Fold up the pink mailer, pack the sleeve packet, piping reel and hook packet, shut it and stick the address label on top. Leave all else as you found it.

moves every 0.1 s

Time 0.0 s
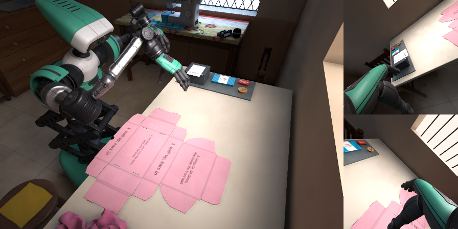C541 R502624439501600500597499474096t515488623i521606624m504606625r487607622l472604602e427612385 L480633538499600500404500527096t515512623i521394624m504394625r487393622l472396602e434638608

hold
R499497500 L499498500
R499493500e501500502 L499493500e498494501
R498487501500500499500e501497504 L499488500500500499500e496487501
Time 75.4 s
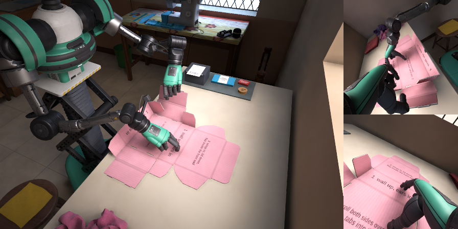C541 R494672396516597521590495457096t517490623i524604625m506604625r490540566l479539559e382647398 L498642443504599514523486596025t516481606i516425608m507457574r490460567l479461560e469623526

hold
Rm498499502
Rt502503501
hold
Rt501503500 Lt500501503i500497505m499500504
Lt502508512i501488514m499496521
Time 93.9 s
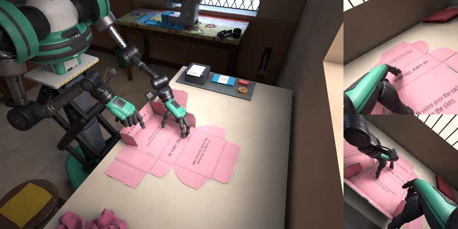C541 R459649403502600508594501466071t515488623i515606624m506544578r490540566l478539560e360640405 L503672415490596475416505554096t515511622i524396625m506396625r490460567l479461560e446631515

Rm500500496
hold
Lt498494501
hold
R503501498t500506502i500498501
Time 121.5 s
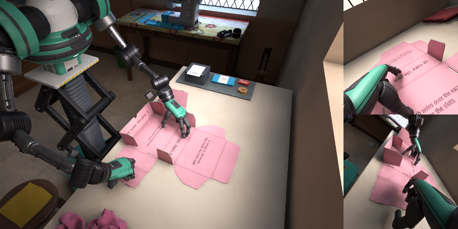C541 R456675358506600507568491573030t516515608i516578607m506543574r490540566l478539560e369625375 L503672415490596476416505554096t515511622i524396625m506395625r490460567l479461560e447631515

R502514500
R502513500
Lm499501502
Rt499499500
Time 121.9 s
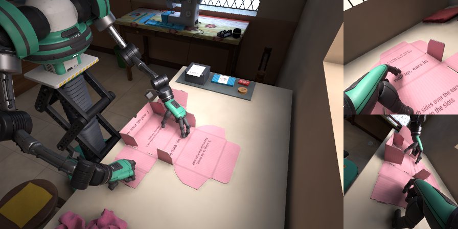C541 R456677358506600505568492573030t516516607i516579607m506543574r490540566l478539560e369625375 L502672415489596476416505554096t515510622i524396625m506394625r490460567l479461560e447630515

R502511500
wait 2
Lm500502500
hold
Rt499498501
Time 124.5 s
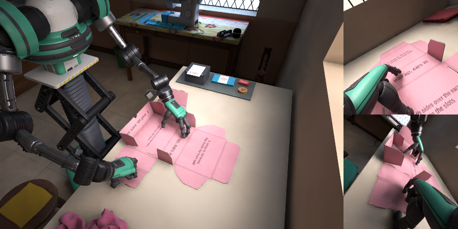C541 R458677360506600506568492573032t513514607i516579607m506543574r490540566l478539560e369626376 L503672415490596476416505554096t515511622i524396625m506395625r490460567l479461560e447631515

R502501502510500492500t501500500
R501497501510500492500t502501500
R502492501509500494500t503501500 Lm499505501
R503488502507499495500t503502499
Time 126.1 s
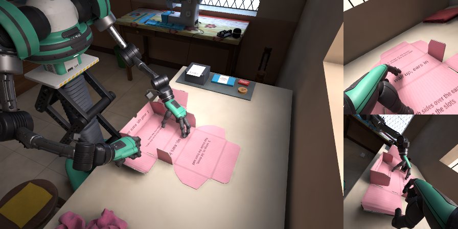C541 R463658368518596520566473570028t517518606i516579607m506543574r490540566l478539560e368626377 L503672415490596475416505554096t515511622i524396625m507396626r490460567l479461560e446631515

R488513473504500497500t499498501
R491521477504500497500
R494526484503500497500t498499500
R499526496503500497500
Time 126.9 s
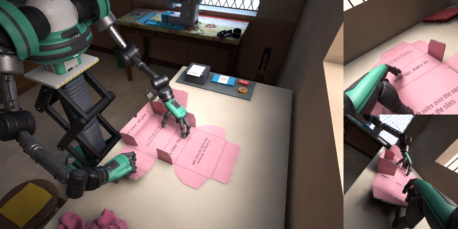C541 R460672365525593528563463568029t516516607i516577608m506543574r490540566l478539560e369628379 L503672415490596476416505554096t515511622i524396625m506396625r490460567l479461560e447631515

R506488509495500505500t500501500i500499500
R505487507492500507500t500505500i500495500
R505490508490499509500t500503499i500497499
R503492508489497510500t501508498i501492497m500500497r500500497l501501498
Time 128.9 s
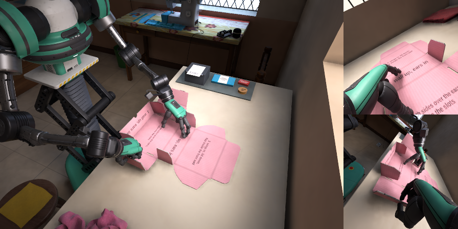C541 R461664370499600499561501580000t517534606i520552602m507546563r490546561l478542551e372624374 L503672415490596476416505554096t514511622i524396625m506396625r490460567l479461560e447631515

hold
Rt502511493m500499500r500499499
hold
hold
Lm500502501
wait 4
Lt500494502
hold
Lt500494501
Lm500501501
hold
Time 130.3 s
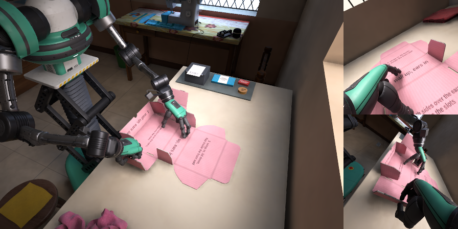C541 R461664370499600499561501579000t517534606i520552602m507546563r490547561l478542551e372624374 L503672415490597476416505554096t515511622i524396625m506396625r490460567l479461560e447631515

hold
hold
hold
hold
hold
hold
hold
hold
hold
Lm499502501
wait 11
Lm500502502
hold
hold
hold
hold
hold
hold
Lm499502501
hold
hold
hold
hold
hold
hold
hold
hold
Lm500502501
Lm500502500
hold
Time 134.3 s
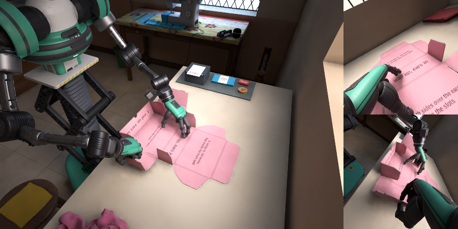C541 R461664370499600499561501579000t517534606i520552602m507546563r490547561l478542551e372624374 L503672415490597476416505554096t515511622i524396625m506395625r490460567l479461560e447631515

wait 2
L499514501
hold
Lm499502502
hold
Lm499503502
hold
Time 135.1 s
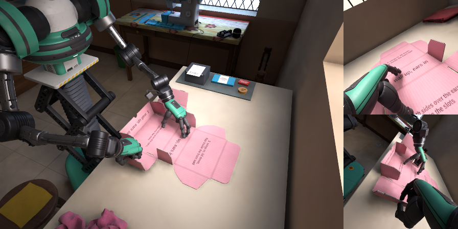C541 R461664370499600499561501579000t517534606i520552602m507546563r490547561l478542551e372624374 L503672415490597476416505554096t515511622i524396625m506395625r490460567l479461560e447631515

R505497505499501501500 Lt500494502
R507488511495501504500
R510481516492502507500
R513481520491501508500
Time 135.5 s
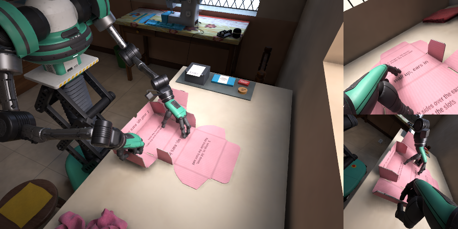C541 R462660373493599491561511579000t517534607i520552602m507546563r490547561l478542551e374623373 L503672415490597476416505554096t514512622i524396625m506396625r490460567l479461560e447631515

R515484523491501508500
R516488525491501508500 Lt501494501m500502501
R516492526491501508500 Lt501495501
R517496527491501508500
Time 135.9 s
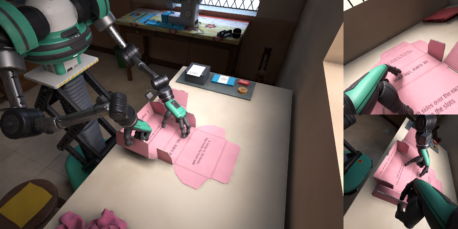C541 R466652381482595475558531575001t516533607i520552602m507546563r490547561l478542551e385620374 L503672415490597476416505554096t515510623i524396625m506395625r490460567l479461560e447630515

R518501527491501508500
R518505527492502509500t503513491
R517510526492502509500
R517514525491502508500
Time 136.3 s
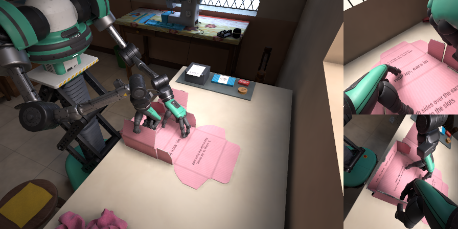C541 R472650392471587461553549569002t516532607i520551602m507546562r490547561l478542551e398617379 L503672415489596476416504554096t515510623i524396625m507395625r490460567l479461560e447630515

R513515519494502507500
R507514507498502504500
R503511499t502510494i500501501m500499501r500498500
Rt501506497i499504503m500498506r500497501l501498502 Lt499495501m498503502
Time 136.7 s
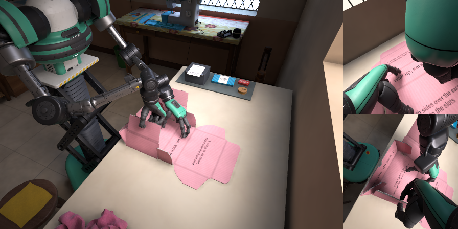C541 R475651397466582454550557565001t517533606i520551603m507546562r490547560l478542551e404616384 L503672416489596476416504554096t516510623i524396625m507395625r490460567l479461560e447630515

Rt500501500i498509505m500496507r500495504l501498505 Lm498504501
Rt500499500i498509504m499498510r500496503l500498508
Rr500497503l500499508
Rr500498502 Lm498504501
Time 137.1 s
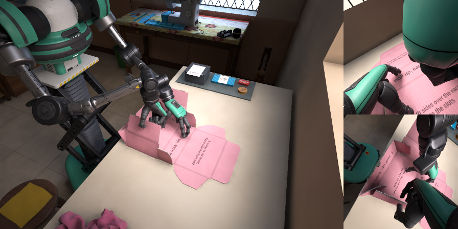C541 R476651398467582454550557565007t517530608i518561608m506543572r490543564l479539555e404616384 L503672415489596476416504554096t515510623i524396625m507395625r490460567l479461560e447630515

R498508491505502499500t501500498i500503500m500500502r500497502l499500506
R495503486510502495500t501501497m500500501l499500505
R493499482514502493500t501499496i499505500r500496502l499500505
R493496482515502492500r500495502l499501504
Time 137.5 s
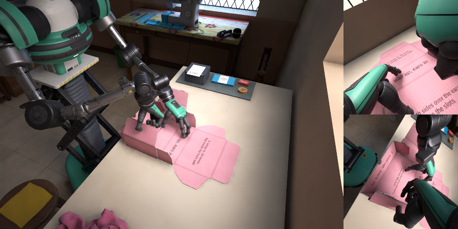C541 R474651394473588462554547570014t517525609i518565608m506543574r490542566l479539560e398618380 L503672415489596476416505555096t515511622i524396625m506396625r490460567l479461560e447631515

R493493483515503491500t501499496i499505500r501495502 L499511500
R494489484514505491500t500497497i499504500r501497501 L501504499e507495503
R494486485513507491500t500495498i500505500r501498501l501500498 L490501498501501501500t500493501m499504501e506496507
R494485485512507491500t499494498i499505500r500498501l501500497 L469501497500502501500m499504501e494504510
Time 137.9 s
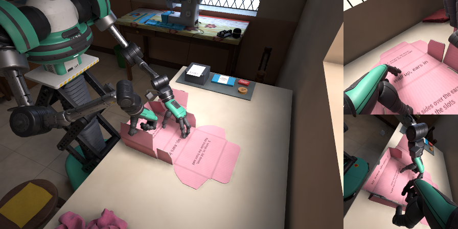C541 R471646388484597482563524574020t517522605i517571608m506543574r491537568l478539563e387620376 L502672415489597477416504555095t514507623i524396625m505397626r490460567l479461560e449630516

R502492486508503490500t499497501i500503500r500502498 L451501496500503501500t501497501i500501500m500505501
R518504486502497487500t500499501r500503498 L445501496500504501500
R531514486497493484500t499499501i500499500r500503498 L457503497i500501500
R536518485495491484500t499502500i500496499m500500499r500501499l500500498 L480508499500502501500t500501500m501502500
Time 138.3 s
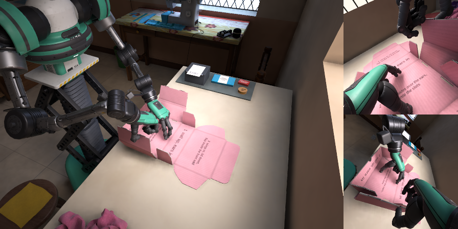C541 R478647382503599487564508576024t517520606i517574608m506543574r491539567l479539560e385621376 L482672413488596476419504558090t515504624i524398625m505400626r490460567l479461560e441634521

R537518485495491484500t500505500i501493498m500500497r500500497l500500497 L494513500501501501500t501502500m501501500
R537518485495491483500t500507499i501493498 L498517501t501504499m501499499
R528515489496493486500t500500501i499503501m500500501r499501501l500500501 L497519502t501503499m501498500
R514508494m500500503r499501501 L497519502t501500500m501497500
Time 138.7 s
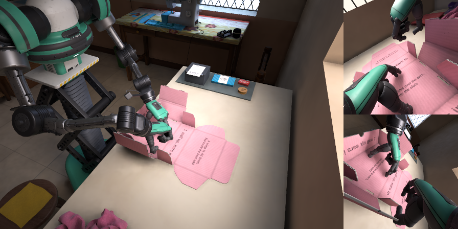C541 R493653376526595482556500583016t516524606i517568606m506543572r490539565l479540558e389621378 L482672413488596477419504559090t515505624i524398625m506402625r490460567l479461560e441634520

Ri499505501r500501501 L496519502m500496500
R502501499t500499500 Lm500495500
Lm500495501
Lt501500500m500494501
hold
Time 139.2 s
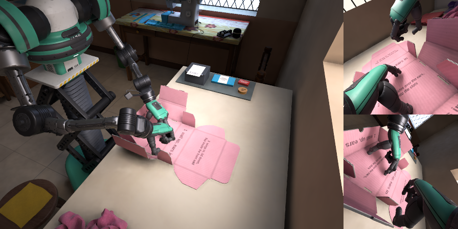C541 R493653375528594481555500583021t516522607i517573608m506543574r490540566l479540559e390621378 L482672413487596477419503559090t516504624i524398625m507401625r490460567l479461560e441634520

Lm500493501
Lm499493501
Lm499492500
hold
Lm499493500
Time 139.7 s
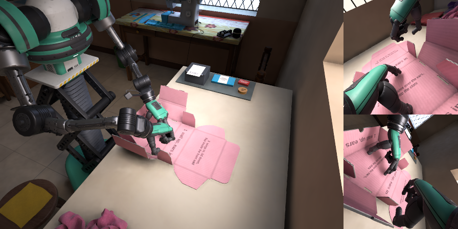C541 R493653375528594481555500583021t516522607i517573608m506543574r490540566l479540559e389621378 L481672413487596477419503559092t515504624i524398625m507397625r490460567l479461560e441634520

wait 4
Lm499497500
Lm499498501
Lm499499501
hold
Lm499500501
hold
Lt502500500
Lm499501501
hold
hold
Lm499502500
hold
hold
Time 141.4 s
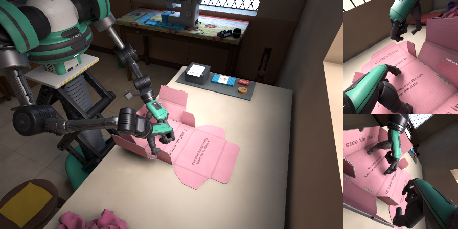C541 R493653375528594481555500583021t516522607i517573608m506543574r490540566l479540559e390621378 L482672413487596477420503559093t515504624i524398625m507396625r490460567l479461560e441634520

Lm499503501
hold
Lm499504501
Lm499504502
hold
Lm498505502
hold
hold
Lm499506501
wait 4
Lt502500501m498507502
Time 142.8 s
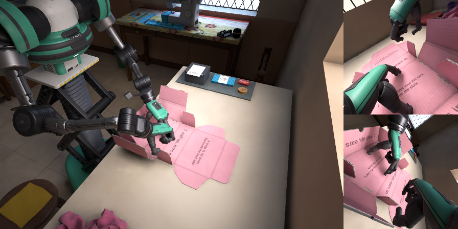C541 R493653375528594481555500583021t516522607i517573608m506543574r490540566l479540559e390621378 L482672413487596477420504559093t516505624i524398625m507396625r490460567l479461560e441634520

hold
hold
R507513497499496498500t500502500i500498500
R512524495498493497500
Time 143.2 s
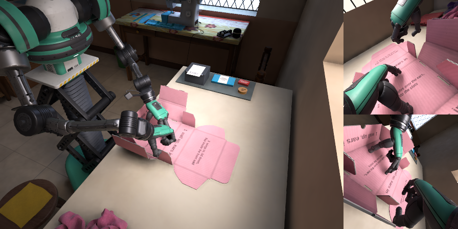C541 R495657375530593481552500585020t516522607i517572608m506543574r490540566l479540559e390621378 L482672413488596477420504559093t515505624i524398625m506397626r490460567l479461560e441634520

R512524496499495498500t501505499i501495499m500500498r500500499l500500499
R509519496t501504500i501496500m500501500r500500501l500499500
R507517497i501495500 Lm499506501
R505516497i500496501m500500501
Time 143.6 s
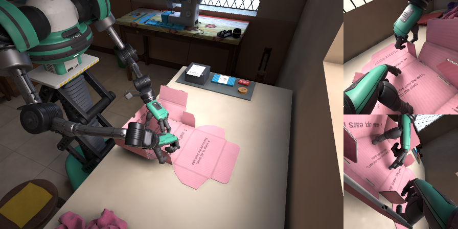C541 R499665373532593482549500587013t517527607i518566607m506544574r490540566l478539559e394621380 L482672413488596477420504559093t516506624i524398625m506398626r490460567l479461560e441634520

R503510497t500502500
Rt500502500 Lt502499500
Rt500501499i500497499m500500499r500500499
Rt500501500i500497500m501500500
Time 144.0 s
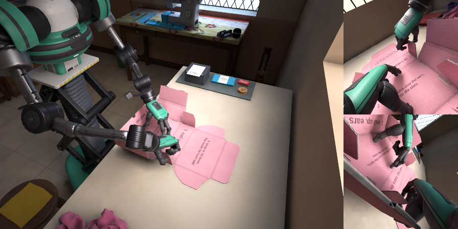C541 R499666373532593482550500587010t517529606i518564608m506543574r490540566l478539559e395621381 L482672413488596477420504559093t516506624i524398625m506398625r490460567l479461560e441634520

Rt500504500i500495500m500500501
Ri500495500m500500501 Lm498506501
Rt501504500i501495500
Rt500503500i500495500
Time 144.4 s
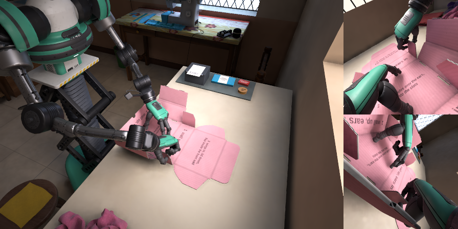C541 R499666373532593482550500587003t518533606i518558608m506543574r490540566l478539559e395621381 L482672413487596477420504559093t516506624i524398625m506397625r490460567l479461560e441634520

Rt500503500i501495500
Rt500503500i501495500
Rt500499499i500499499
Rt501503497i501497497m500500498r500500499l501501499
